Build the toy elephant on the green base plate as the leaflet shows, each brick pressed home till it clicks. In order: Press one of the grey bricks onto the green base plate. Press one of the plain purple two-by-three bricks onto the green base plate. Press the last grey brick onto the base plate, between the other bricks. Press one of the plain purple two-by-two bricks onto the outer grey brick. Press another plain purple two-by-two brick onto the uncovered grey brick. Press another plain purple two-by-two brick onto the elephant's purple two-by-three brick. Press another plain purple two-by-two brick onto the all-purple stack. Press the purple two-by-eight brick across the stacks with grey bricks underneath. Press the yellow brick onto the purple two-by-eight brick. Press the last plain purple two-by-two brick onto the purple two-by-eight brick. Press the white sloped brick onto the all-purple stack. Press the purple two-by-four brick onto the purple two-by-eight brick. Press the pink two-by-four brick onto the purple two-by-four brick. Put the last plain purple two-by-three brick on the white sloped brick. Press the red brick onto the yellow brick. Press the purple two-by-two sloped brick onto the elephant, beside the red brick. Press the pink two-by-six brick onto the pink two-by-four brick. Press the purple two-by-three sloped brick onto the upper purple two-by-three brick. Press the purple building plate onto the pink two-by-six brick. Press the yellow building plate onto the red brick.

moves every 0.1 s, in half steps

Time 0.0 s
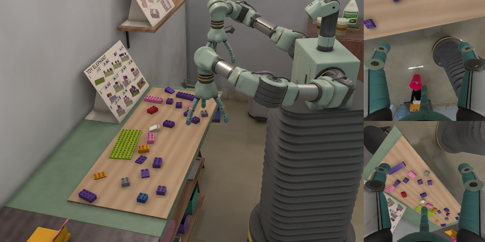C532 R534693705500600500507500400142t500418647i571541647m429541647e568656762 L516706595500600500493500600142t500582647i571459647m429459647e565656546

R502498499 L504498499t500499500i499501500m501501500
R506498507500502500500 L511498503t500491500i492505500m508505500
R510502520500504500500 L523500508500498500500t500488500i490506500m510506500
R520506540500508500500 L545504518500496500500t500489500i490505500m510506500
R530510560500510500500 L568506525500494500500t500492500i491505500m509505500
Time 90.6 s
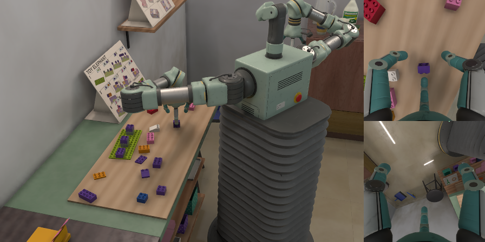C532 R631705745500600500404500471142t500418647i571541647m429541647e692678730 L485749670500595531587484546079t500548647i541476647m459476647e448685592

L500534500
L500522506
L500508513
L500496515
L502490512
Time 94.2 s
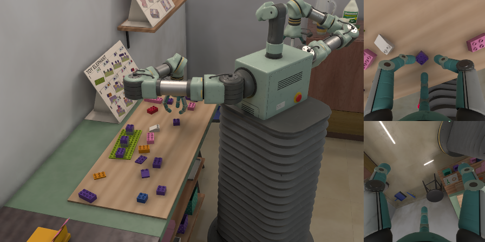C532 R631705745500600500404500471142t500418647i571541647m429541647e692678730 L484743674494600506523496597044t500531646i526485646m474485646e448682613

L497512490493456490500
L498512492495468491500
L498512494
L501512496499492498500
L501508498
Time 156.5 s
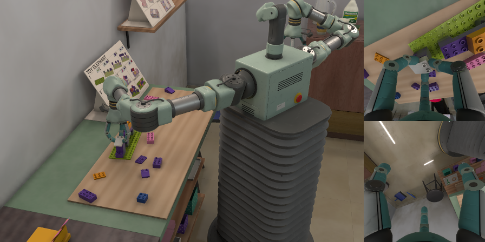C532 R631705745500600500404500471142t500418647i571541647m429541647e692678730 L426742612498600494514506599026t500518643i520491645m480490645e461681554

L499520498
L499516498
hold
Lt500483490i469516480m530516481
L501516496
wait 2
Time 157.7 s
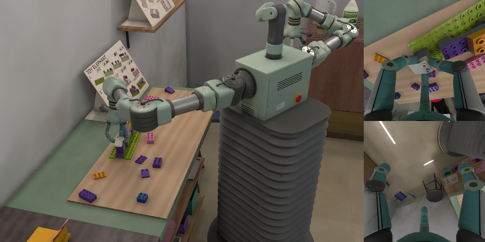C532 R631705745500600500404500472142t500418647i571541647m429541647e692678731 L426742612499600494514506599031t500519644i522489645m477489645e461681554

Lm499499500
L501498498t500501500i501499500
L501496498t500505501i503498500m497497500
L501482498t500514502i509493501m491494501
L500464494t500515503i509493501m491494501
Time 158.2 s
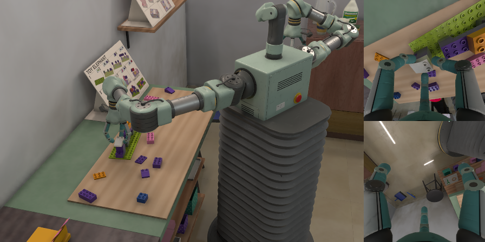C532 R631705745500600500404500471142t500418647i571541647m429541647e692678730 L426741612499600494513506599046t500529645i528485646m472485645e461681553

L492446473500506500500t500512502m493495501
L481440443500512500500t500507502
L469452403502518499500t500503501
L460470372504522499500t500502500i501499500
L454492353504526499500t500501500
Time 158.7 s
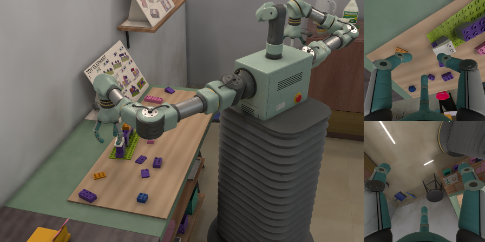C532 R631705745500600500404500471142t500418647i571541647m429541647e692678730 L420731594498600496525504597060t500539647i533481646m467481646e466683546

L452506347502528499500e543526454
L453518349502530499500e533522463
L452524354502530499500e525516474
L452534354502528499500e518508482
L455538357502528499500e506500492
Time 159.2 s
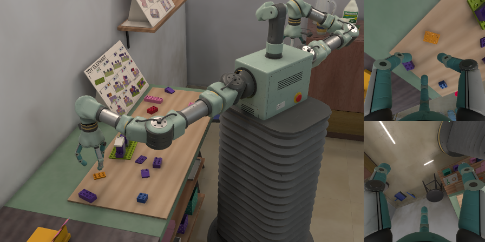C532 R631705745500600500404500471142t500418647i571541647m429541647e692678730 L408737561499600499545501589061t500539647i533481646m467481646e474687537

L460542372502524499500e497500503
L465542391500522500500
L475540424500516500500
L485536450
L493528475
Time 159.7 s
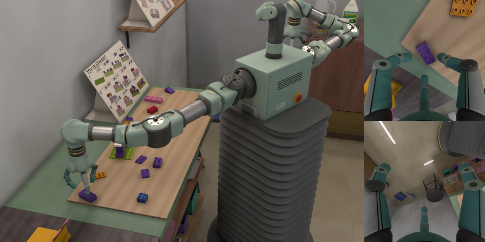C532 R631705745500600500404500471142t500418647i571541647m429541647e692678730 L402747541501600500556499583061t500539647i533481646m467481646e472687539

L499518490499502502500
L501508498
hold
L504498499500500500500
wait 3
L502496501
hold
hold
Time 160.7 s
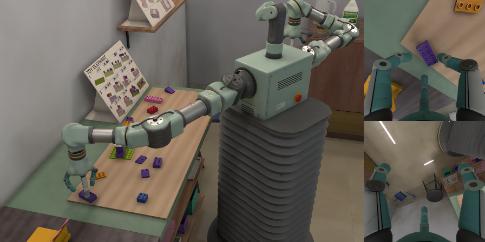C532 R631705745500600500404500471142t500418647i571541647m429541647e692678730 L402749540500600500557500582061t500539647i533481646m467481646e472687539

hold
L506504505
L507514508500502500500
L506524507
L503526503
L502528499
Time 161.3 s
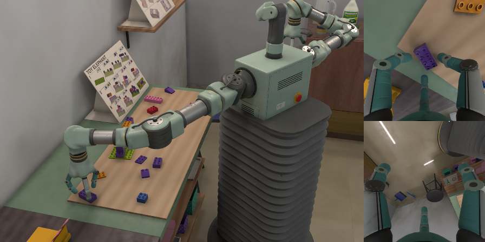C532 R631705745500600500404500471142t500418647i571541647m429541647e692678730 L402753542500600500558500582061t500539647i533481646m467481646e472688539

L502526499
L502518499
L502508499
L502502499
hold
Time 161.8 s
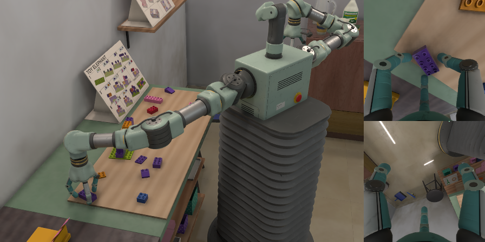C532 R631705745500600500404500471142t500418647i571541647m429541647e692678730 L402757542500600500557500582061t500539647i533481646m467481646e472688540

hold
Lt500496500i497502500m503501500
Lt500488500i490506500m510505500
Lt500488500
Lt500488500i490505500m510506500
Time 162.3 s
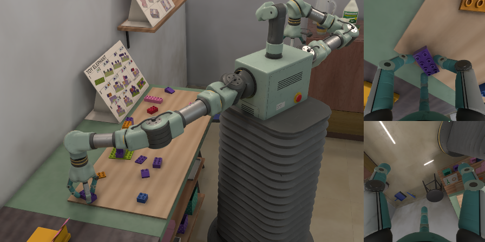C532 R631705745500600500404500471142t500418647i571541647m429541647e692678730 L402757542500600500557500582045t500530647i527485647m473484646e472688540

Lt500499499i499500500m501501500
Lt500489495i487508494m512508494
Lt500479490i475515486m524515486
Lt500472486i468520479m532519480
Lt500472486i473520482m523516485
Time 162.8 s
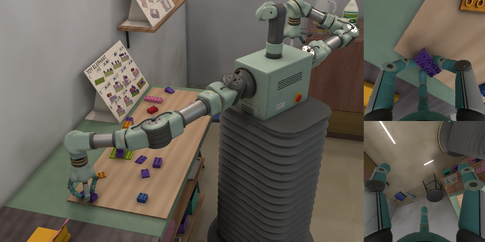C532 R631705745500600500404500471142t500418647i571541647m429541647e692678730 L402757542500600500557500582026t500528646i513486642m490487640e472688540

Lt500469485i478523484m515515491
Lt500470485i491520491m506518494
Li496521494m505519494
hold
Li497522492m504520492
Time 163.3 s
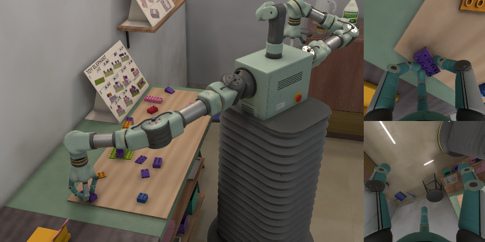C532 R631705745500600500404500471142t500418647i571541647m429541647e692678730 L402757542500600500557500582023t500528646i507487641m492487641e472688540

L502494499
L504482501i497523492m503521493
L506466505500496500500i498524492m502521493
L512452526502482499500t500469484i499524492m501521493e510504491
L519444549502464499500i500524493m500521494
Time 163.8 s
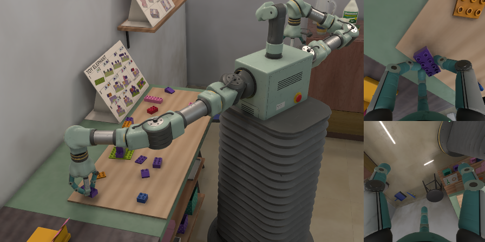C532 R631705745500600500404500471142t500418647i571541647m429541647e692678730 L403753543500600500555500584023t500529646i508488641m492488641e473688539

L527442577502446499500
L533442595502434499500i502525494m499521495
L538446606502428499500m498522494
L539450607504424499500e499504502
L539454609504424499500e494506508
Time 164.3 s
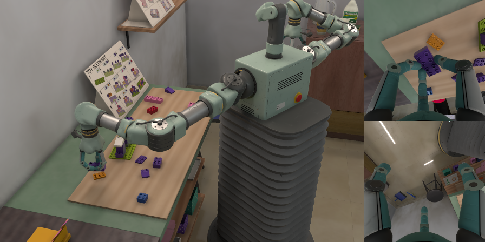C532 R631705745500600500404500471142t500418647i571541647m429541647e692678730 L410740566500600502503498600023t500530646i509489642m491489642e475689537

L539458607504422499500e488504514
L539462609504422499500e484498517
L539464609504422501500e478492523
L539466609504422501500t500467483i502523493m497522494e475486526
L539468609504422501500e472480531
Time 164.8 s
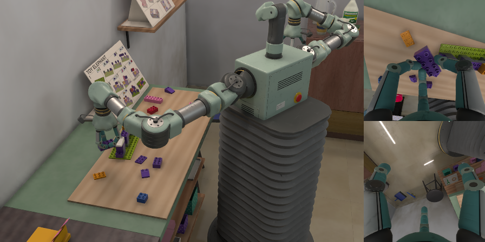C532 R631705745500600500404500471142t500418647i571541647m429541647e692678730 L418732591497600503446496584023t500531646i509489642m491490642e471688541

L541474609504422501500e467472537
L540476611502422501500e463462544
L540482611502422501500
L539490609502422501500
L536502598502428501500
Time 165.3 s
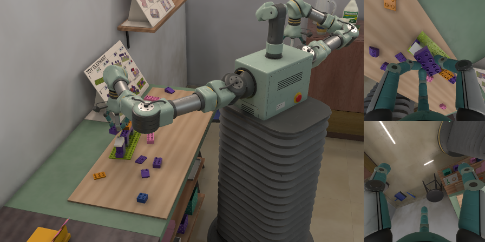C532 R631705745500600500404500471142t500418647i571541647m429541647e692678730 L427729616494600502408494540023t500531646i508489642m491490642e463680551

L531514583502438501500t500466482i503522494
L522526558502456501500
L514534533502474501500
L508536514502488501500
L503532503
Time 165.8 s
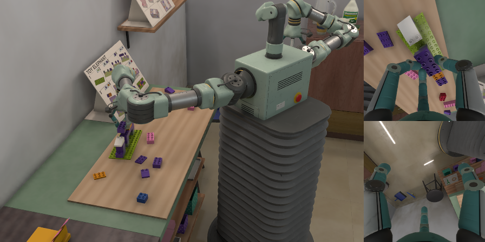C532 R631705745500600500404500471142t500418647i571541647m429541647e692678730 L431736626492600501401492515023t500531646i509489642m491490642e458676559

L502522499
L501514498
hold
L501502498i504522495m497521495
hold
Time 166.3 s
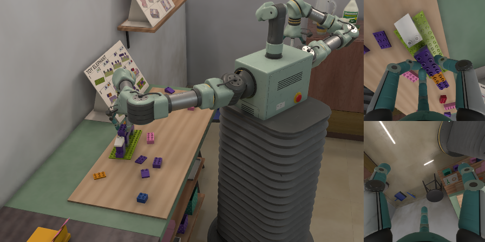C532 R631705745500600500404500471142t500418647i571541647m429541647e692678730 L430738626492600501401492515023t500531646i509489642m491490642e458677559

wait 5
L499498498
hold
hold
hold
L502500499498502494500
L504502501497506489500
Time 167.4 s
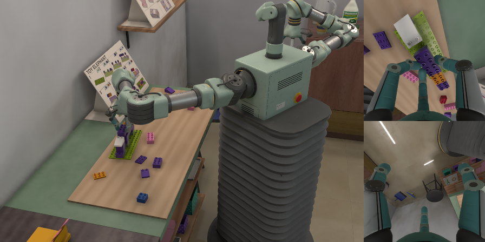C532 R631705745500600500404500471142t500418647i571541647m429541647e692678730 L430739626494600501401494515023t500530646i509489642m490490642e458677559

L504506501
L502508499
L504508499
Le498492507
L502500501500500500500
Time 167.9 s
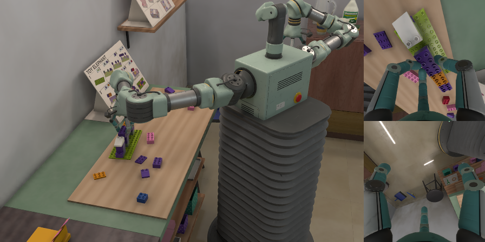C532 R631705745500600500404500471142t500418647i571541647m429541647e692678730 L431741626497600500402497517023t500530646i509489642m490490642e457676561

L498500501
L498502499
L499506498
L501516498
L501526498
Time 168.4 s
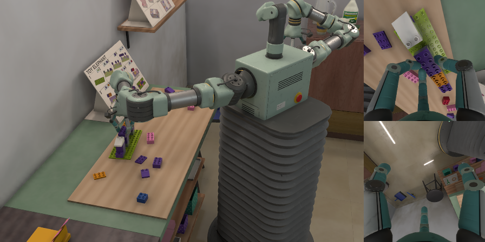C532 R631705745500600500404500471142t500418647i571541647m429541647e692678730 L431741626497600500402497517023t500530646i509489642m491489642e457676561

L501526498
L501522498t500469486i484515486m516514486
hold
hold
Li487516489m512515490
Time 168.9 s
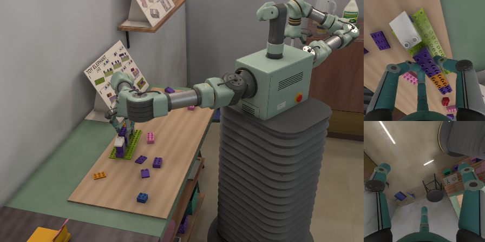C532 R631705745500600500404500471142t500418647i571541647m429541647e692678731 L430742627496600500402496517022t500529645i507488640m494488639e457676561

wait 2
L503508495t500484495i493508495m507508495
L503498495t500499500i499500500m501500500
L503496497t500501500i501499500m499499500
Lt500503500i502499500m498499500
Lt500503500i503499500m497499500
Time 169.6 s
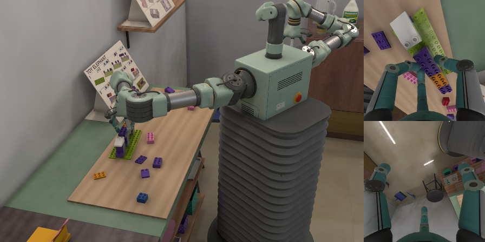C532 R631705745500600500404500471142t500418647i571541647m429541647e692678730 L430742627497600500402497517026t500532646i508486640m492486640e457676561

L503498497t500503500i503499500m497499500
Lt500503499
Lt500502500
L501494498t500503500i511497503m489496503
L502480499t500505501i518495505m482495505
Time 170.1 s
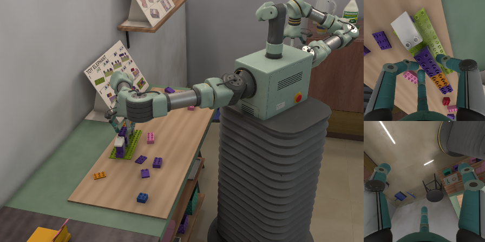C532 R631705745500600500404500471142t500418647i571541647m429541647e692678730 L431742626498600500402498517034t500536646i512485641m488485641e457676561

L507464502500498500500t500503501i518496505m481496505
L531450512500492500500i514497504m486497504
L559448524499486498500i508499502m492499502
L596470540501476498500e492476523
L617502550501470496500m497500500e487478533
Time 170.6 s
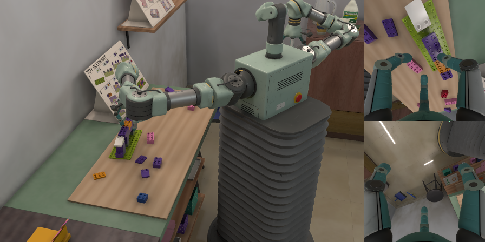C532 R631705745500600500404500471142t500418647i571541647m429541647e692678730 L439734630498600500400498509060t500539646i532481646m468481646e457674562

L612538548501472498500i501500500e484488538
L589560538501478498500i501500500e482508539
L557566523501486498500e486516529
L528558510501492498500e490512524
L511540501e495508512
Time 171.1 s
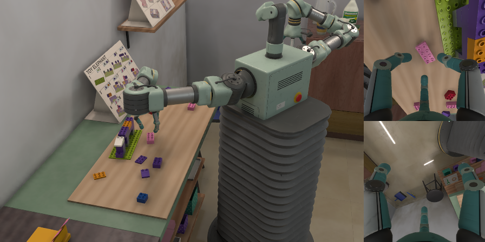C532 R631705745500600500404500471142t500418647i571541647m429541647e692678730 L457745638499600500400499494061t500539646i533481647m466481646e454674569

L504524499
L502510499
hold
hold
hold
L501516496
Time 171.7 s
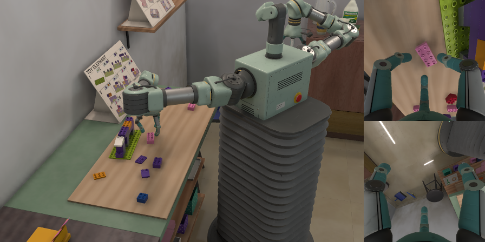C532 R631705745500600500404500471142t500418647i571541647m429541647e692678730 L458748639500600500400500493061t500539646i533481647m466481646e453675570

L501534496500502500500
L501544496
L499538498
L500524500
L502512499
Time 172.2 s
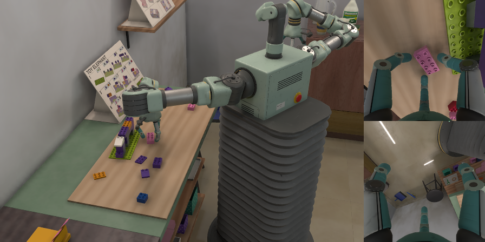C532 R631705745500600500404500471142t500418647i571541647m429541647e692678730 L457756638500600500400500494061t500539646i533481647m466481646e453677571

hold
L501500498
hold
Lt500492500i493504500m507504500
Lt500488500i490506500m510506500
Lt500488500i490506500m510506500
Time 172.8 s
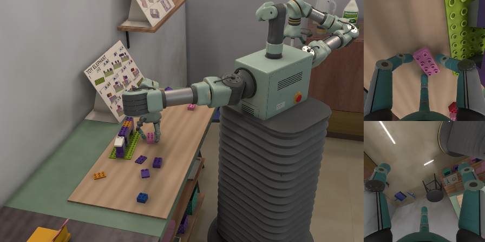C532 R631705745500600500404500471142t500418647i571541647m429541647e692678730 L458757638500600500400500494050t500532647i529483647m471483646e453677571

Lt500489500i490506500m510506500
Lt500495498i494504498m506503498
Lt500485493i481511490m518511491
Lt500475487i470518481m529517482
Lt500473486i470520479m529518481
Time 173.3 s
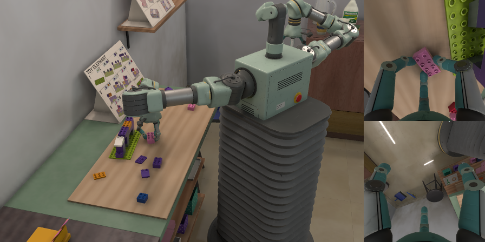C532 R631705745500600500404500471142t500418647i571541647m429541647e692678730 L458757638500600500400500494033t500528646i519484645m483488643e453677571

Lt500470485i474523482m520517487
Lt500469484i483522487m510518492
Lt500471486i494521493m505519494
Lt500471485i495522492m505520492
hold
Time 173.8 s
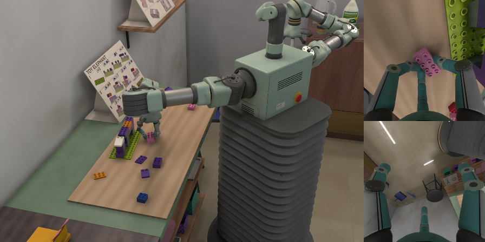C532 R631705745500600500404500471142t500418647i571541647m429541647e692678730 L458757638500600500400500494023t500528646i507487641m492487641e453677571

Lt500470485i496523491m505521492
L501490498i497523492m504521493
L501476498i498524492m503521493
L497452497500496500500t500469484m502521493
L491428497500486500500i499524492m501522493
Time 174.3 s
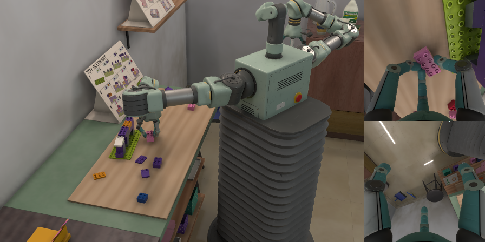C532 R631705745500600500404500471142t500418647i571541647m429541647e692678730 L457754638500600500400500494023t500529646i508488641m492488641e453677570

L479412492500470500500i500524493m500522494
L462406486501448502500
L451414481501430502500i502524493m498522494
L442428480499420502500
L439446479498418501500
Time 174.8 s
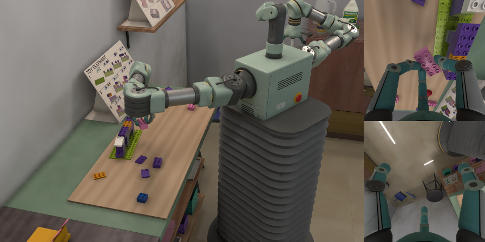C532 R631705745500600500404500471142t500418647i571541647m429541647e692678730 L449735636499600500411499455023t500530646i508489642m491489642e455674565

L439460479498416501500e502488499
L439468479498416501500
L439478479499416502500t500467483i502523494m498522494
L441488478499420502500
L446498481499428502500
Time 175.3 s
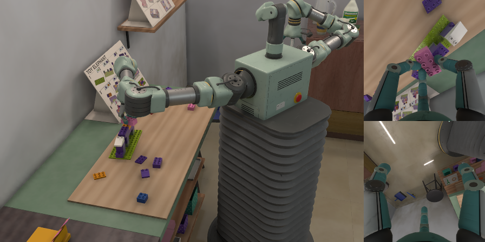C532 R631705745500600500404500471142t500418647i571541647m429541647e692678730 L435729631499600498456498410023t500530646i509489642m491489642e456672565

L458508485498442501500
L472518490498460501500
L483522493498476501500
L494520495
L499512498
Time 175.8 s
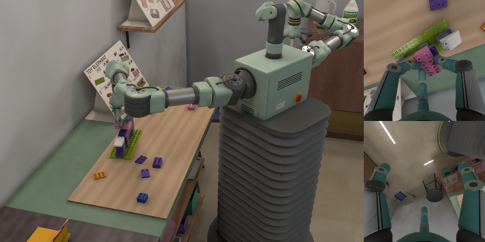C532 R631705745500600500404500471142t500418647i571541647m429541647e692678730 L428732629500600496486496401023t500530646i509489642m491489642e455674566

Lt500466482m497522494
hold
hold
L504504499500504500500
L504508501501506502500
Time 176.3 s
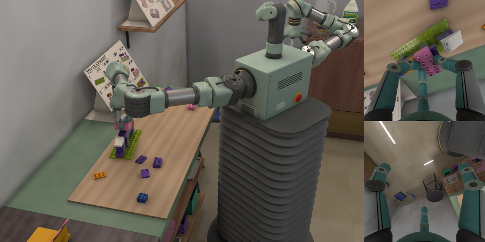C532 R631705745500600500404500471142t500418647i571541647m429541647e692678730 L428734629500600496484496401023t500530646i509489642m491489642e455674566

L505512503501506502500
L504510501
L502506499
L499502498
L499500496
L501500496
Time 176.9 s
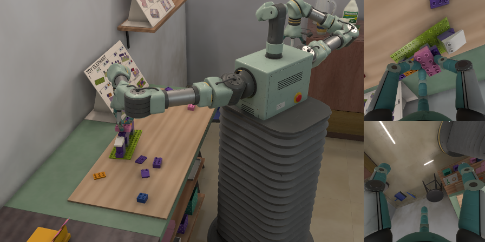C532 R631705745500600500404500471142t500418647i571541647m429541647e692678730 L429736629499600497482496402023t500530646i509489642m491489642e455675566

L503504497
L502508499
L501514498
L501518498
L501516498
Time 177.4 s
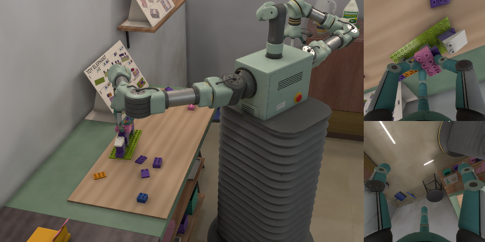C532 R631705745500600500404500471142t500418647i571541647m429541647e692678730 L429737630498600497482497402023t500531646i509489642m491490642e455675566

L501516498
hold
L501516496t500468486i484515486m516514487
L501516496499500498500
hold
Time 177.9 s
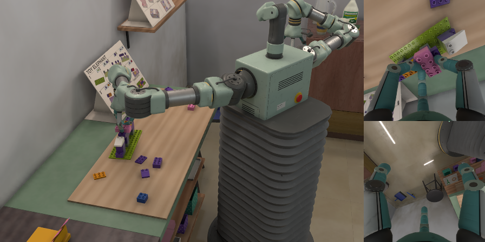C532 R631705745500600500404500471142t500418647i571541647m429541647e692678730 L429737629498600496483496402022t500530646i507489640m493489640e455675566

hold
L501506498t500476491i489511492m511510492
L501498498t500492498i496504498m504504498
L501496498t500501500i501500500m499500500
Lt500503500i502499500m498499500
Lt500503500i503499500m497499500
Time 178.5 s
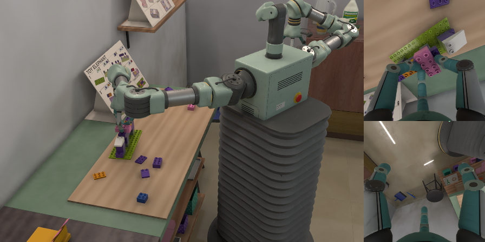C532 R631705745500600500404500471142t500418647i571541647m429541647e692678730 L429737629499600496482496402025t500532646i508487641m492488641e455675566

Lt500504500i503499500m496498500
Lt500507500i517494504m483494504
Lt500506500i519495505m482495505
Lt500501500i517496504m484496504
L502492499t500497500i510499502m490499502
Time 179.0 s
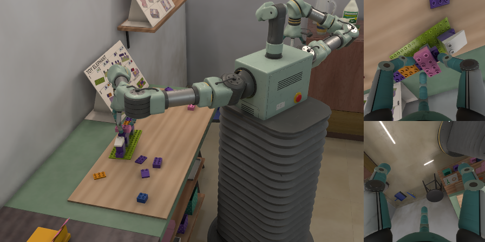C532 R631705745500600500404500471142t500418647i571541647m429541647e692678730 L429737629499600496482496402051t500539646i525482645m475483645e455675566

L502478499i505500501m494499501
L508460491i503500501
L525448474
L547450446m499500501
L572470420502498499500
